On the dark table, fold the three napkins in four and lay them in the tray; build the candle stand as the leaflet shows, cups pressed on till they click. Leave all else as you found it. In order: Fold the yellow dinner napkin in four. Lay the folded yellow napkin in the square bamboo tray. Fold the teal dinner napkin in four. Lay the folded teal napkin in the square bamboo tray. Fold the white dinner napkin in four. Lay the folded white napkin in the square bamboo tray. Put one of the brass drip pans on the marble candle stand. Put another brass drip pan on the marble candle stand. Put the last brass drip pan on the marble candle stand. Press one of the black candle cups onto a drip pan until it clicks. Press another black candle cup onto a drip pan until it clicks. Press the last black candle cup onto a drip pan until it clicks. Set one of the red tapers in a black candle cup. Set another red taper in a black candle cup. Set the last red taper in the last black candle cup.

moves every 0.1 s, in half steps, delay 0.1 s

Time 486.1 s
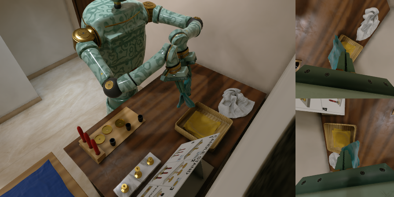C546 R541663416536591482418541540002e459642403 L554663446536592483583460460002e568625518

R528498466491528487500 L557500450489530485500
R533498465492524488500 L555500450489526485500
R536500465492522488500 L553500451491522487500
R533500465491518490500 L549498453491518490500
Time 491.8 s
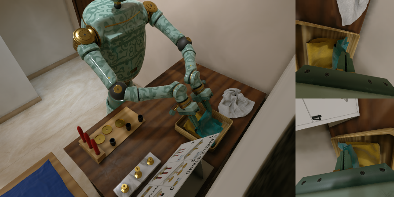C546 R560702393548576456444565551002e461657414 L581702417547576456556436448002e555653513

R473538527513500515500 L472538526513500515500
R473538524513500515500 L473538524513500515500
R473538524513500515500 L472538523513500515500
R478532523512500513500 L475534520512500513500
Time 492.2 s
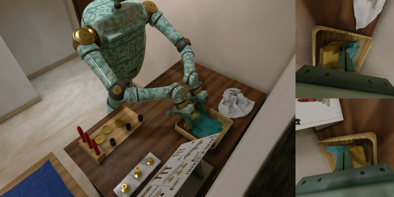C546 R554711398539584464438553557002e460659415 L575711422539585464562447443002e554656514

R484526518509500510500 L482524516509500510500
R488516511505500506500 L490516509505500506500
R494506505503500503500 L494508505503500503500
hold
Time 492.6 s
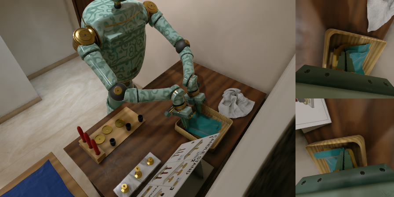C546 R551716402533590470434545561002e460661416 L571717426532590470566456439002e552658514

R500498500
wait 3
L501498501
hold
hold
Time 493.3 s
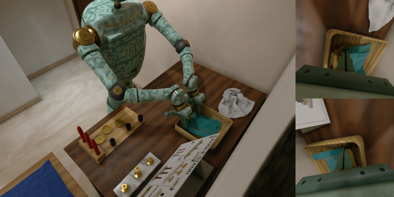C546 R551717402532590470434544561002e460661416 L571717426532590471566456439002e552658514

hold
R497500503493500493500 L497500503493500493500
R495502507487500485512 L493500504487500485511
R494500505489500488500 L493500504489500488500
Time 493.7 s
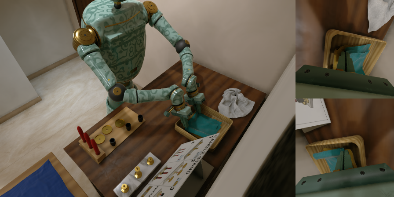C546 R550717403536587467436549559002e459661416 L571717426535588468565452440004e553658515

R496496504496500496516 L497498503496500496504
R497496503 L496496501
R497494506 L494492503
R494486505 L494486505
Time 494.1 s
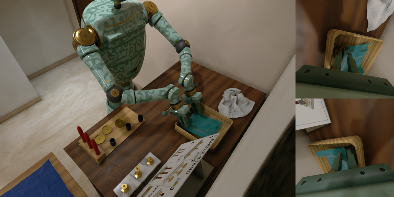C546 R550716403539585464437553558018e456663415 L569717427538585465563448442018e553660518

R493480507500500500503 L493480507500500500503
R488468511 L488468511
R484454515 L485454513
R484444515501500501500 L484444515501500501500e519482509
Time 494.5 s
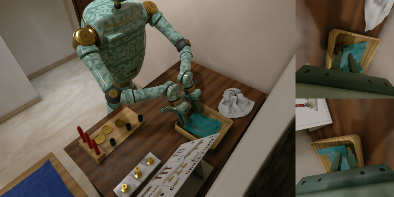C546 R548711405539585464437553558021e455663414 L568711429538585465563448442021e555660520

R484442515504500504500 L484442515503500503500e518478505
R484442515505500506500 L484442515504500504500e515478502
R482442516504500504503 L481442515505500506503
R481442518504500504500 L481442518505500506500
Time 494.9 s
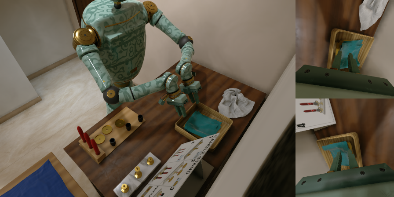C546 R544699409537587467436550559021e453661411 L564699432536587466564451441021e559656521

R479444519505500506500 L479444519505500506500
R481448520 L478448520504500504500
R481452520504500504500 L478452517504500504500
R484462515 L482464513
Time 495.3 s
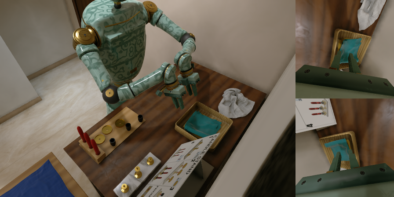C546 R540687413534589469435546560024e454657408 L559688436533589469565455439024e561651522

R488476511501500504500 L490478509
R494490505 L494490505501498501500
hold
hold
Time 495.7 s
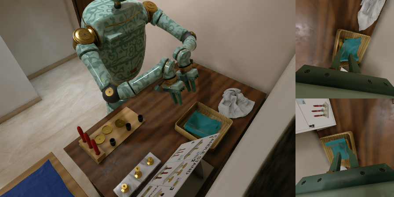C546 R537683415532590470434544561024e454655407 L557683438532590470567456440024e563648522

hold
R503498497 L507498502499496501500
R509498495500500497497 L515496502497490503500
R516498488499500496500 L527496503494482505500
R522500483496500496500 L535496503491474508503
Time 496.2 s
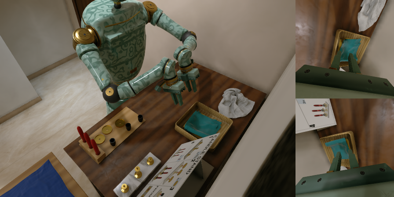C546 R538683414533590470434544561021e455655407 L559683438532590471569457442024e563648522

R528498480495500494500 L542496502488470511500
R529498479495500494497 L542496502488468511500
R529498479496500496500 L544494501488468511500
R528498477496500496500 L543494499488468511500
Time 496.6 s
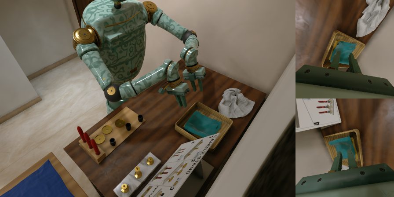C546 R544683410536588467436548559018e457654408 L568683438531590471583459462027e564648524

R526496479495500494500 L541496500488468508500
R528496480495500494496 L541496500488466508503
R528498480495500494500 L540496499488466511500
R526498479495500494500 L540496496488468511500
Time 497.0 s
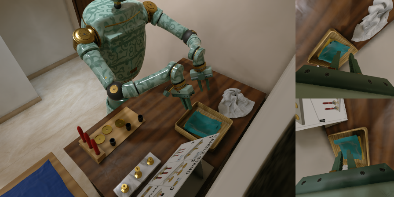C546 R551682405538585465437552558014e460652410 L577682438532590471592463488030e565647525

R528496477495500494500 L538498498490468509500
R528496477495500494496 L538498498490468509500
R526496479495500494500 L537500496491468511500
R526498479497500494500 L537500496491468511500
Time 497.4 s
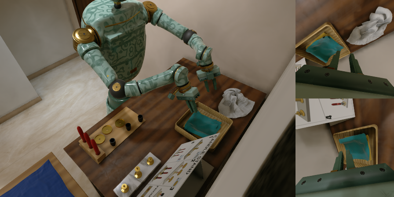C546 R557682400542582461439557556009e463650411 L586681437531590471595471514030e564647524

R525498477497500494500 L534500496492468512500
R525496477496500496500 L534500496492468512500
R525496477496500496500 L536498495492466512500
R526496479496500496497 L533498494492466512503
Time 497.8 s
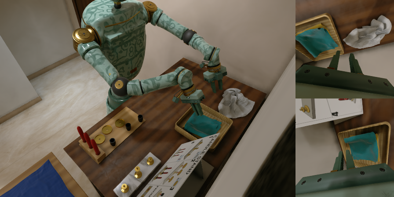C546 R563682395544580459441560554009e466648413 L594682436529592474591482538030e564645520

R525496477 L531500493494468511500
R525496477497500497495 L534500493492468510500
R524496478497500497500 L531500493492468510500
R524494481497500497500 L529500493494470511503
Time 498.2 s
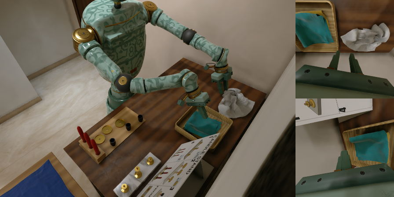C546 R569681389546578458443563553000e471645415 L602682434527593476579492560030e562641515

R516496485497500497500 L520500495494478508500
R510496491 L510500496496486504500
L504498499
hold
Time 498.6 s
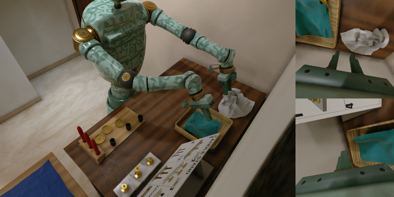C546 R573680386547577456444564552000e474642418 L607682433525594477568500573033e560637510

L499498501500500500500
hold
R499500501 L500500500
R500510500e500514500 L500510500e499516496
R500528500e503540500 L499526499e499540496
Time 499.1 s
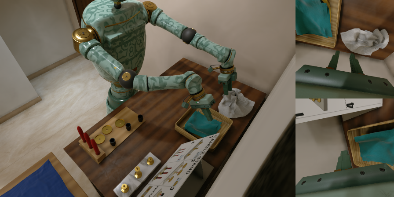C546 R573680386547576456444564552000e474642418 L607682433525594477568500574033e560637509

R500544500e503562500 L500544500501500501500e502562496
R501552499e501570499 L501552499e504570496
R500552500500500500500e503570497 L500554500e504572499
R497542500e503564494 L499544501e507566499
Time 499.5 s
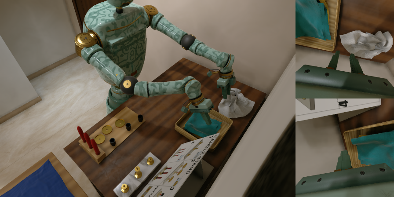C546 R573690386547577457444564552000e475653418 L607691432524594477568501574033e560649508

R499536501500500500500e502558493 L499536501e507560499
R500536500e503558494 L499536501e507560499
R499536499e503560494 L500536500e506560497
R499536501e503562497 L500536500e504562496
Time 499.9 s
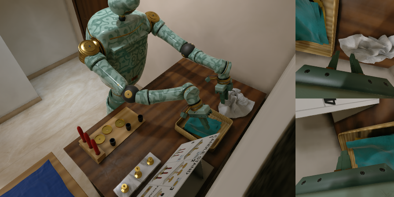C546 R573699386547577457444564552000e475667416 L607701433524594477568500574033e561663508

R499532501e504562499 L497532500e503562494
R499520501e507560499 L497520500e505560493
R497504500499500499500e504538502 L499504501499500499500e499536493
Re501512504 L499496501
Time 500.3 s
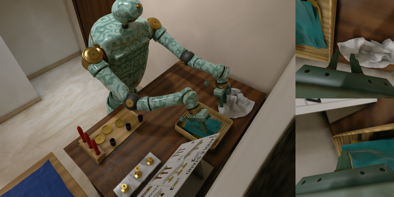C546 R573706386547577457444564552000e476681416 L607708433524594477567501574033e562676507

hold
hold
hold
R500504500501500501500 L503506497
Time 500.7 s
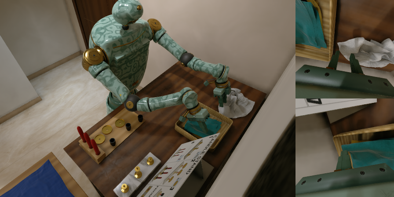C546 R573705386548576457444565552000e476682416 L607707433525594476567501574033e562678507

R500506500 L504508496501500501500
R501512499504500504500 L507514493
R501518499505500506500 L512520489504502502500
R501522501505502506500 L513524488504502502500
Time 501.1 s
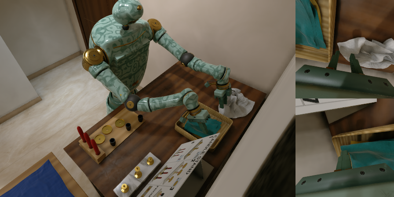C546 R573707385546578458443563553000e477681417 L608709432524594477567500574033e562676506

R499524501504502507500 L510526488503500503500
R497522500503500506500 L509528492503500503500
R497520500 L509528492
R497522500 L509528492
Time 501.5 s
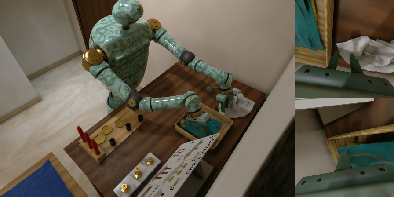C546 R573712385542581460440558555000e479680418 L611715429522596480568500573033e561671501

R497522500 L507530493500500500500
R497522500 L506530495
R499520501 L503528497
R499514501 L501520499
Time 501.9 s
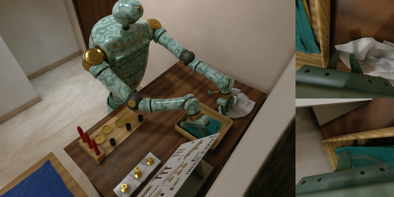C546 R573717385542581460440558555000e478681418 L613722427521596481568500573033e559668497

R499508501 L499512501
L499512501500500500497
hold
hold
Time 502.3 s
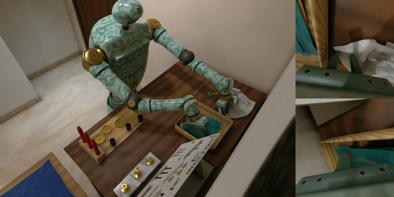C546 R573719385543581460440559555000e478682419 L613724427522595480568500573031e559667496

R500504497501500501500
hold
hold
R500504500
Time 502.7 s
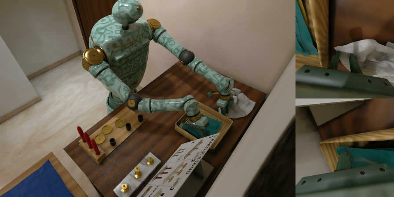C546 R573719385542581460440558555000e478682419 L613724427522595480568500573030e559667496

L500512503503500500503
L500512503503500500503
hold
L499512501500498500495
R500498500
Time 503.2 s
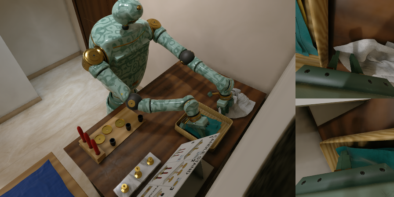C546 R573719385543581460440558555000e478682419 L613724427522596480568500573032e559666496

R499488501
R496472501
R493460504500500500510 L498510504503500500496
R488454508501502499506
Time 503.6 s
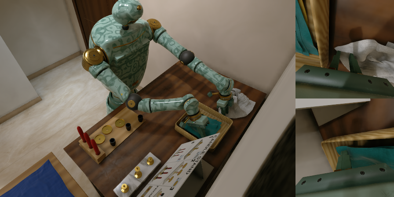C546 R572716385542582460440558555000e478682418 L613724427522595480568500573027e559667496

R484454509501504499508
R478454512503506497500
R472456514503506497503 L501510504501500501496
R468460516503506497500
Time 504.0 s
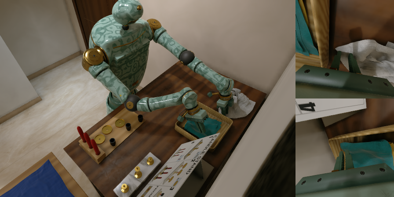C546 R568706387543581460443558558006e476683417 L613724427522596480568500573024e559667496

R467464517503506497500
R465472515504506499500 L500510506501500499500
R464478514504508499505 L500510506501500499496
R464484517504508499500
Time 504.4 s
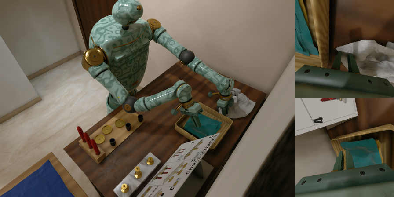C546 R561698391543581461446558561008e473687418 L613724427521596480568500573020e559666496

R462486518504506499500
R461488517503506500500
R460488518504508499505e488524514 L500510506503500500495
R458490516504508499500
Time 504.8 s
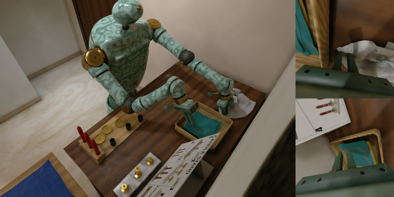C546 R552694394542582461451557566013e470693421 L613724427522596480568500573016e559667496

R455490516504506499500
R454492518504506499500
R451494515504508499505 L501510504500498500497
R451494515504508499500
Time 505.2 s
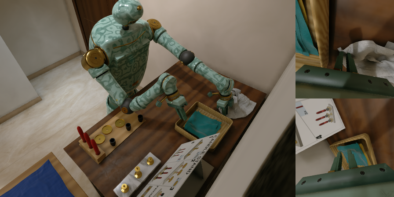C546 R542692398542582461455556570018e468698426 L613724427522596480568500573011e559667496

R450496516504506499500
R450498516504506499500
R451500515503506500503 L498510504503500500495
R463500512503506500500
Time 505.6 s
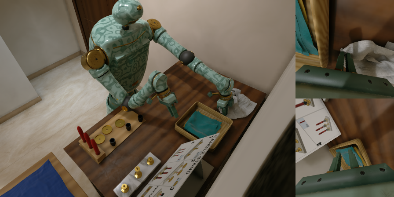C546 R531691401542582462460555573023e467704436 L613724427522596480568500573007e559667496

R476502509e509506546
R490502504e507502529
hold
R500500500
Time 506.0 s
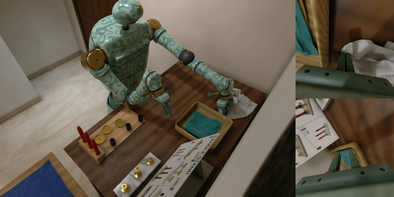C546 R525691403542583462462554575026e468706445 L613724427522596480568499573002e559667496

hold
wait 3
R501500501
R503500500
hold
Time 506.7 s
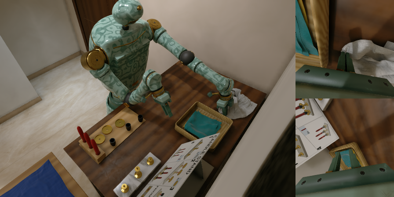C546 R525691403541583462462554575026e468706446 L613724427522596481568499573002e559667496

hold
hold
L498500504500500500500
L498484507
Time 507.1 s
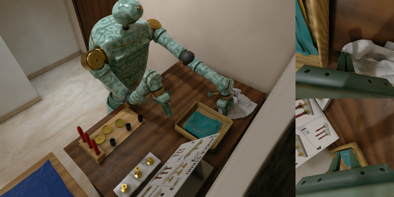C546 R526691403541583462462554575026e468706445 L613724427522596481568499573002e559667496

L497456511497500500500
L495432515496500496500
L496424522496500496500
R499500501 L497422530496500496500
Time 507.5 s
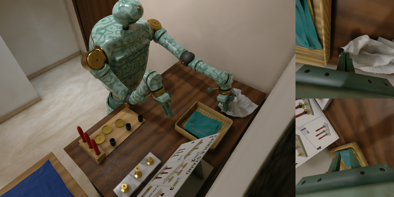C546 R526691403541583462462554575026e468706445 L612714429524595478568499573002e561672501

L497422535495500494500e520514536
L497426538495500494500
L497424541495500494500
L494426541495500494500
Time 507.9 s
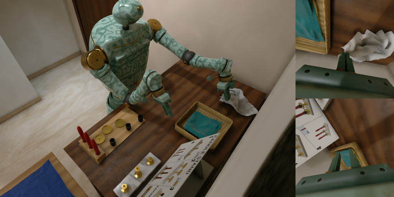C546 R526691403541583462462554575026e468706445 L612697437528592474568500573002e565675509

L491426541495498494500
L488426538493496495500
L486428538493494495500
L487434536493494495500e519488521
